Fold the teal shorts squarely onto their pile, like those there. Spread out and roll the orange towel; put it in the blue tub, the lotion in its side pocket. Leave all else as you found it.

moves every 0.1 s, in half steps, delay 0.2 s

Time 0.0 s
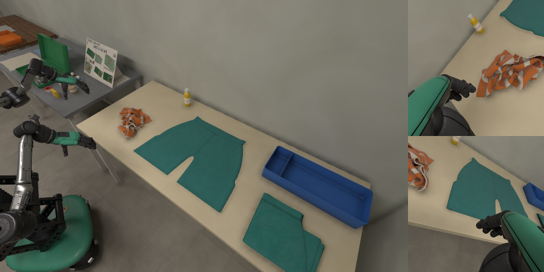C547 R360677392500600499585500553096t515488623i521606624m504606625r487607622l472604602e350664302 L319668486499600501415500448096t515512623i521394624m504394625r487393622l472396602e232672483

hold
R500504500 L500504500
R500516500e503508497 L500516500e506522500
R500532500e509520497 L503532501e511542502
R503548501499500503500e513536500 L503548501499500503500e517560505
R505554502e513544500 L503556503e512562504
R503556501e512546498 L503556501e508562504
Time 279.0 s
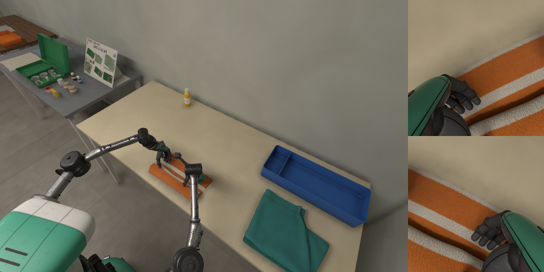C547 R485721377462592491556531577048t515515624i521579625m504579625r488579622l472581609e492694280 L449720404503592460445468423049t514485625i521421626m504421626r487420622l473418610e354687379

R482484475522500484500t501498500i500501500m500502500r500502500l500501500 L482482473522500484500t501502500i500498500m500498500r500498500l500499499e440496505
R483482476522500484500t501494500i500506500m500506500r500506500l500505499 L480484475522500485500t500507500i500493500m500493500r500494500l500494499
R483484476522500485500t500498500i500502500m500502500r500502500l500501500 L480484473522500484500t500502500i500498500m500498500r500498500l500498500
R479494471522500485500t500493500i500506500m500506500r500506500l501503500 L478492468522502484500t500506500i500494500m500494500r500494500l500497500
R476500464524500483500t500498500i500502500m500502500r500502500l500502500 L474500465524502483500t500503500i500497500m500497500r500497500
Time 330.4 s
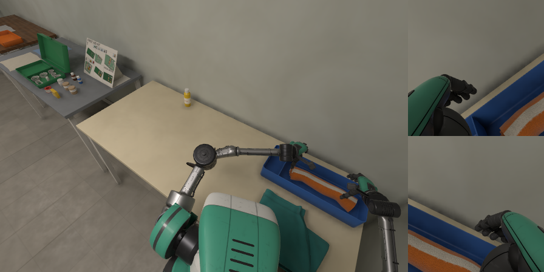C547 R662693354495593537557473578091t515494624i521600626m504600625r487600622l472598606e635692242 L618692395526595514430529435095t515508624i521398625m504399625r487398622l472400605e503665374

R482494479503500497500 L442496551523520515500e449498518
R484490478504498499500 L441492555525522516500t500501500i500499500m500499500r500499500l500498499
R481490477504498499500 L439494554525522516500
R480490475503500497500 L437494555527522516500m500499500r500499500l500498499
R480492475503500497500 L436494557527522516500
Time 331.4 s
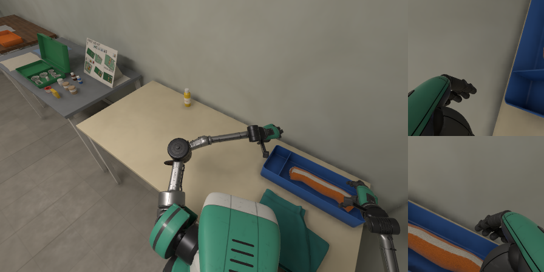C547 R652689342499590543555464576091t515494624i521600626m504600625r487600622l472598606e633691226 L586689425512586550405524482096t515510624i521397625m504397626r487396622l473400605e475666381

R482492481504500499500 L440496552524520515500
R482492479504498499500 L443498548524520515500i500499500m500499500r500499500e460510500
R484492478503498497500 L447496547523518515500e465506498
R486494480503500497500 L451496546520518514500t500501500m500498500l500499499e470508498
R488494483504500499500 L455496540519516512500e474508499
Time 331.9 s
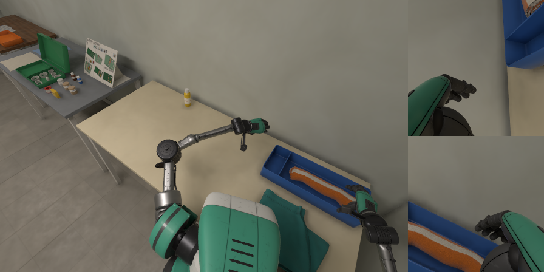C547 R648687337501589546553460575091t515494624i521600626m504600625r487600622l472598606e630690219 L571688438512574566401512504096t515511623i521396625m504395626r487394622l472397603e464669382

R488494485 L458496537517514511500r501499500
R489496487502500499500 L463498533514512510500i500498499
R490494489 L470496528514510508500r500499500
L480498516508506505500
R499498496500498500500 L491498505
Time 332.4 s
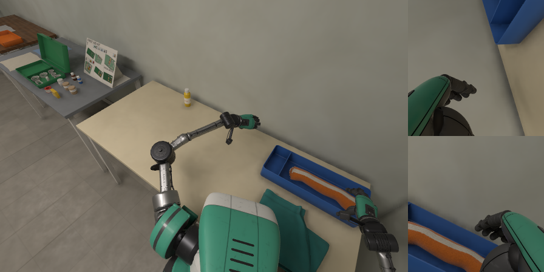C547 R645685333503588548553458574091t515494624i521600626m504600625r487600622l472598606e628689214 L561687448514565574402501518096t515512623i521398625m504394626r488393622l473399604e458671381

hold
R500500500500500500500
hold
hold
hold
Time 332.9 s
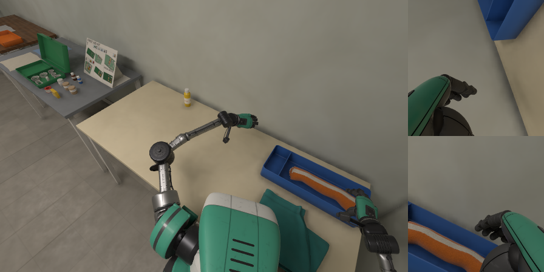C547 R645685333502588548553458574091t515494624i521600626m504600625r487600622l472598606e628689214 L560687449514565575402500519096t515512623i521398626m504394626r487393622l473399604e458672381

Lr500502500
Li501496499m501500500r500520501l499503502
Li502496499m502500500r501552487l503535504
Lm502500500r502561457l506559484
Lr503541448l506552459
Li501499500r501512462l502523455
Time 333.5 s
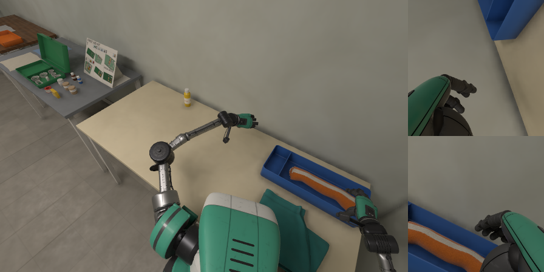C547 R645685333502588548553458574091t515494624i521600626m504600625r487600622l472598606e628689214 L560687449514565575402500519096t515512623i523395625m505394626r488448605l477438606e458672381

Ll501503473
Lr500499496l501500493
Lr500500498l501500498
B500504500
B500512500
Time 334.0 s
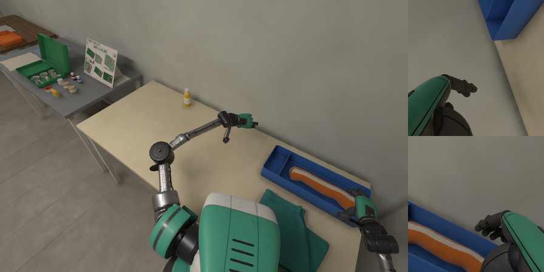C547 R645685333502588548553458574091t515494624i521600626m504600625r487600622l472598606e628689214 L560687449514565575402500519096t515512623i524395625m506394626r490460567l479462562e458672381

Ll500500499 B500521500
B500529500
B500537500
L498500501l500499499 B500545500
B500552500
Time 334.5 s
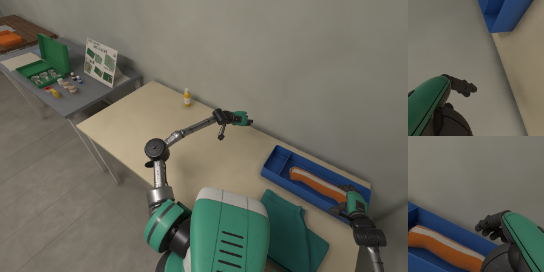C547 R636685340502588548553458574091t515494624i521600626m504600625r487600622l472598606e619689221 L551687456514565575402500518096t515512623i524395625m506394626r490460566l479462560e449672388

B500558500
B500563500
B500567500
B500571500
B500573500
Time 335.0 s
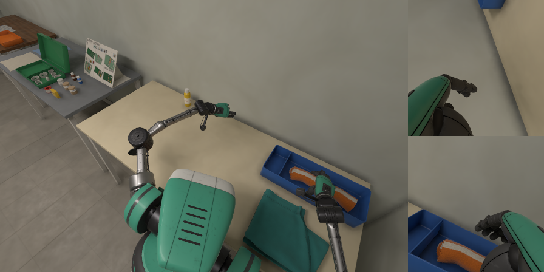C547 R611685358502588548553458574091t515494624i521600626m504600625r487600622l472598606e594689239 L526687474514565575402500518096t515512623i524395625m506394626r490460566l478461559e424672406

B499574500
B499573500
B500572499
B500569500
B500566500
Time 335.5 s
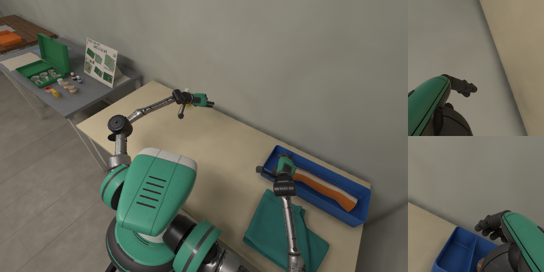C547 R581685380503588548553458574091t515494624i521600626m504600625r487600622l472598606e564689261 L496687496514565575402500519096t515512623i524395625m506394626r490460566l478461559e394672429

B500562500
B500557500
B500550500
B500542500
B500534500
